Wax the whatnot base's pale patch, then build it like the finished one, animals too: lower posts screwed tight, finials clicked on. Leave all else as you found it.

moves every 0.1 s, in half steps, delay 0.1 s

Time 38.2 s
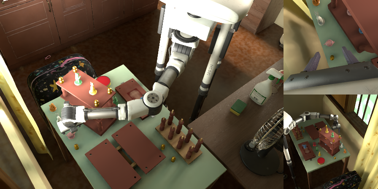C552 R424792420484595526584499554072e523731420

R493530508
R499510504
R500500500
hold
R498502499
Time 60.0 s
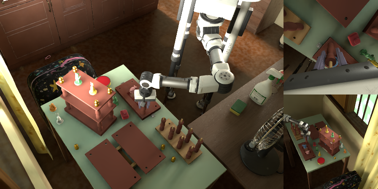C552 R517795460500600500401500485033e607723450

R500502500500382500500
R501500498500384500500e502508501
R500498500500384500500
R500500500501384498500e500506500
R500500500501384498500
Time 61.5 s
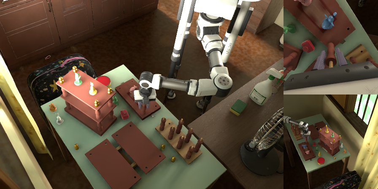C552 R517795460501600500597499523033e607732450

R500500500500422500500
R498500499500484500500
R498500499500548500500e501490498
R498500499500590500500
R498500499500610500500e499482497
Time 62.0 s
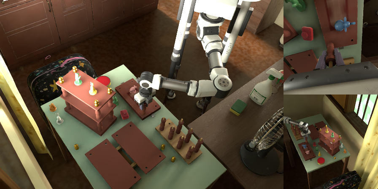C552 R517795460500600500582500557024e608734451

R498500499500618500500
R498500499499620502500e501482498
R498500499501620503500
R498500499500618500500e501484498
R498500499500618500500e496484499
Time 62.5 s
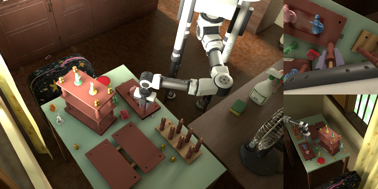C552 R517795460500600500591500458024e607730450

R498500499502618501500
R498500499501618503500e498488499
R498500499501620503500
R497500501500620500500e496484499
R497500501502618501500
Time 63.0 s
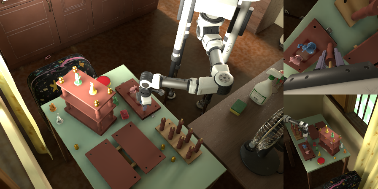C552 R517795460500600500507500400024e607727450

R497500501502618501500e498488499
R497500501502618501500
R497500501502618501500e498488499
R497500501502618501500
R497500501502618501500e500494500
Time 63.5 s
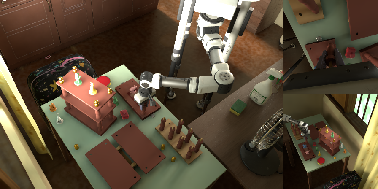C552 R517795460500600499416500446024e607724450

R497500501502618501500
R497500501502618501500e498490499
R497500501502618501500
R497500501502618501500e498492499
R497500501502616501510
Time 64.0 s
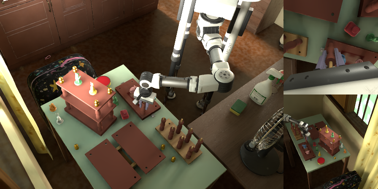C552 R517795460500600499412500548024e606722450

R497500501502604501509e498494499
R497500501502580501500
R500500500500516500500
R502502501500452500500
R500500500501410498500e498500499
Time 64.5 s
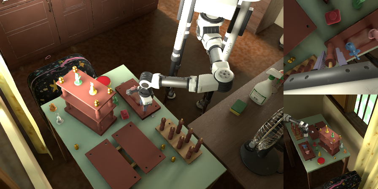C552 R517795460500600500466500594033e606721450

R500500500501392498500
R500500500500386500500
R500500500500384500500e504504500
R500500500500384500500
R500500500500384500500
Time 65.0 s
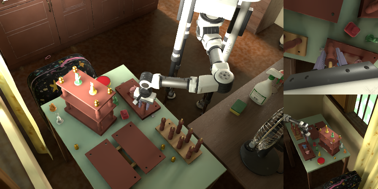C552 R517796460500600500401500516033e606723450

R500500500500382500500e502510501
R500500500500382500500
R500500500501384498500e500502500
R500502500501384498500
R500500500500384500500
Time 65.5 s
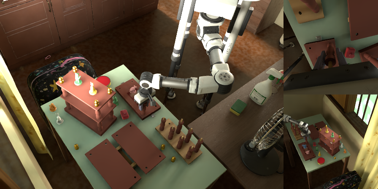C552 R517795460500600500430500428033e607725450

R500500500500384500500e502510501
R500500500501384498500
R500500500501384498500e500504500
R500500500500384500500
R500500500500384500500
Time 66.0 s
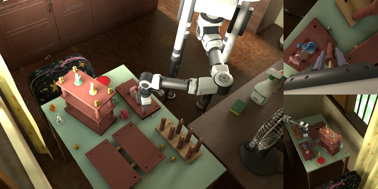C552 R517796460500600500529500404033e607727450

R500500500500382500500e504516501
R500500500501382498500
R500500500501384498500e497510501
R500500500500384500500
R500500500500384500500e499512502
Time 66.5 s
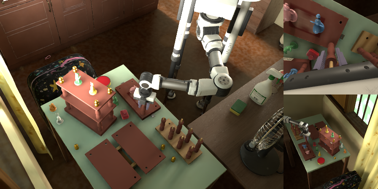C552 R517795460500600500600500491033e607732450

R500500500500386500467
R500500500501398498500
R502500501501416498500e504512501
R500500500500450500500
hold
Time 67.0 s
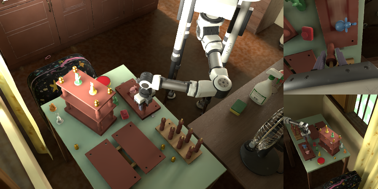C552 R517795460500600500573499569029e607735451

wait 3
R500500500500500500500
hold
hold
R498500499500534500500
R498500499500570500500e501490498
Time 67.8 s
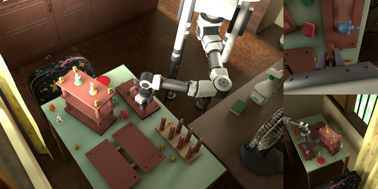C552 R517795460500600500569500573024e608735451

R498500499500594500500
R498500499500608500500e497478497
R498500499500616500500
R498500499499618502500e501484498
R498500499499618502500
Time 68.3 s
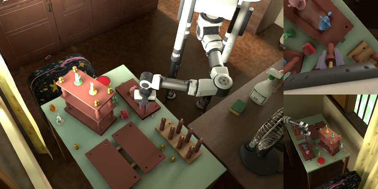C552 R517796460500600500599500489024e607731450

R498500499499618502500e496482499
R498500499499618502500
R498500499499618502500e498488499
R498500499501618503500
R498500499501618503500e498486499
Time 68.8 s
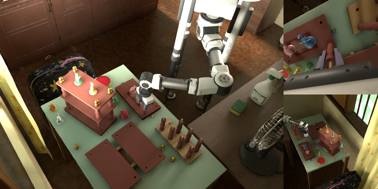C552 R517796460501600500538500407024e607728450

R496500500501618503500
R497500501501618503500e498486499
R497500501501618503500
R497500501502616501500
R497500501502616501500e500494500
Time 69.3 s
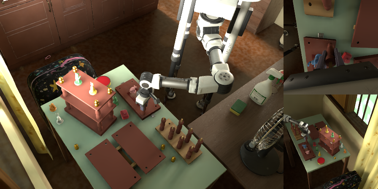C552 R517796460500600499436500423024e607725450

R497500501502618501500
R497500501502618501500e498492499
R497500501502616501500e498492499
R497500501502616501500
R497500501502616501500e498490499
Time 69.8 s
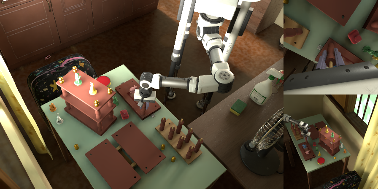C552 R517796460500600499402500519024e606723450

R497500501502618501500
R497500501502616501510e498492499
R497500501502602501509
R499500502502578501500
R499500502502516501500
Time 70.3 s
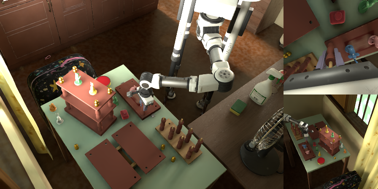C552 R517796460500600499462500593025e606721450

R500500500501452498500e498498499
R500500500501410498500
R500500500500392500500e500502500
R500500500500386500500
R500500500500384500500
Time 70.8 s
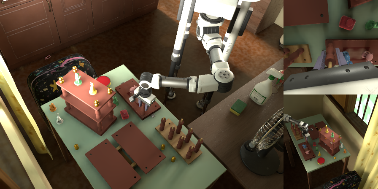C552 R517796460500600500417500556033e606722450

R500500500500382500500e500504500
R500502500500384500500
R500500500501384498500
R500500500501384498500e500506500
R500500500500384500500
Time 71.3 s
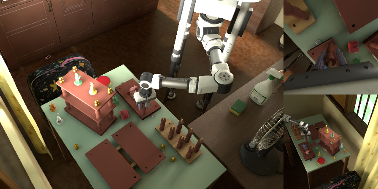C552 R517796460500600500411500454033e607724450

R500500500500384500500
R500500500500382500500e502510501
R500500500500382500500
R502500501501384498500e502508501
R503500499501384498500
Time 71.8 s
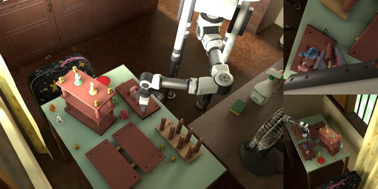C552 R517796460500600500498500400033e607726450

R501500498500384500500e502508501
R498502499500384500500
R500500500500384500500e502510501
R500500500501384498500
R500500500501384498500
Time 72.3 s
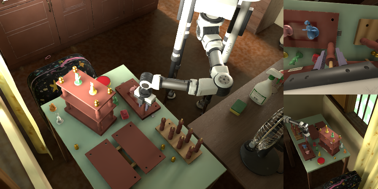C552 R517796460500600500587500450033e607729450

R499500502500384500500e499514502
R500500500500382500500
R500500500500386500467e499512502
R500500500500398500500
R500500500500422500500
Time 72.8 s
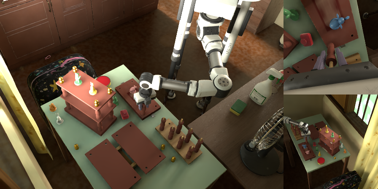C552 R517796460500600500586500550032e607734451

R500500500500484500500
R498500499500548500500e501490498
R498500499500590500500
R498500499500608500500e497480497
R498500499500616500500
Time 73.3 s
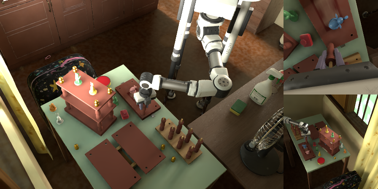C552 R517796460500600500595500531024e607734451

R498500499499618502500e499478497
R498500499499618502500
R498500499499618502500
R498500499499618502500e498488499
R498500499499618502500
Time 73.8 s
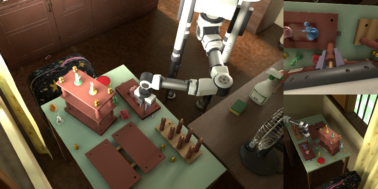C552 R517796460500600500573500431024e607730450

R496500499501618503500e496482499
R496500499501618503500
R496500500501618503500e498488499
R496500500501618503500
R497500501501618503500e500492500
